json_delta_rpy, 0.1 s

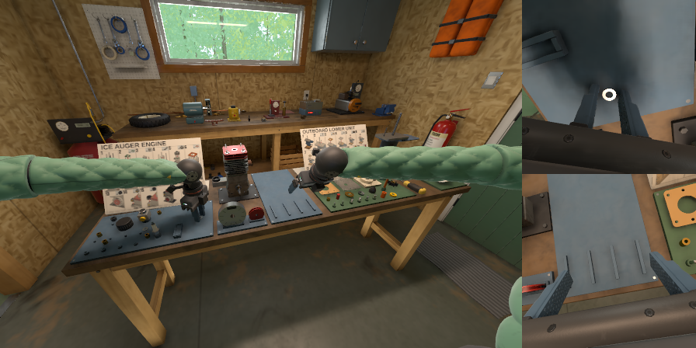R 647 -337 126, 57 -1 -82, -1 -100 0, 106. L 724 78 12, 0 0 -100, 86 -51 0, 27. Base. Camera 148 -26 517, 83 -22 -50, -26 -97 0

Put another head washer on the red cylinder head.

{"left": {"position": {"x": -0.1, "y": 0.7, "z": -0.1}, "grip": 0.11}}
